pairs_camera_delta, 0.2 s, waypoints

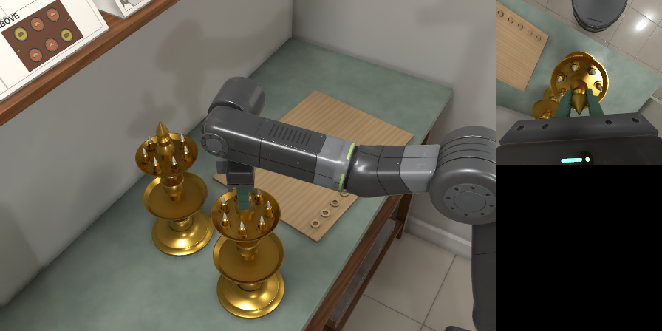R -7 59 1031, 4 70 71, -5 72 -70, 27. Base. Camera 1912, -4 -70 -72

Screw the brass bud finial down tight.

position x=+0 y=-1 z=+0 rotation rx=+0.0 ry=+0.1 rz=+0.1 grip=+11 | base forward=+0 left=+0 turn_left=+0.0
